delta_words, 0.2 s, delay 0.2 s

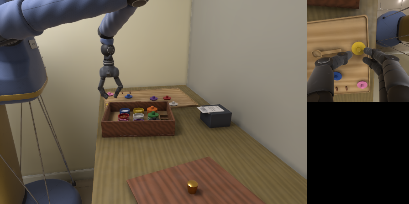R -249 401 1231, 0 100 0, -100 0 -6, 30, tips 0 -27 177, 15 25 178, -15 25 178. Base. Camera 475, 0 34 94, 100 -1 0

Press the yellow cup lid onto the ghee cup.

R down 33 near 3 close 21t500511500i500489500m500489500 B500500500
